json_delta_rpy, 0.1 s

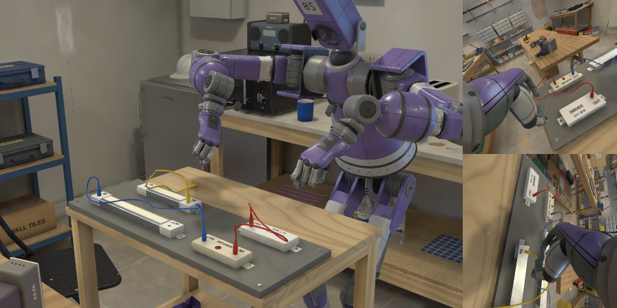R 564 -135 156, 26 -42 -87, 52 82 -25, 12, tips 18 28 106, 17 66 108, 6 43 74, -10 40 66. L 579 271 186, 6 -22 -97, -100 4 -7, 12, tips 18 -28 107, 17 -66 108, 6 -43 74, -10 -40 66. Base. Camera 1595 1092 689, -65 -69 -31, -72 69 -1

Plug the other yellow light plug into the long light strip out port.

{"right": {"position": {"x": -3.3, "y": -8.8, "z": 0.2}, "rotation": {"roll": 1.8, "pitch": 3.0, "yaw": 1.7}, "grip": 0.13}}
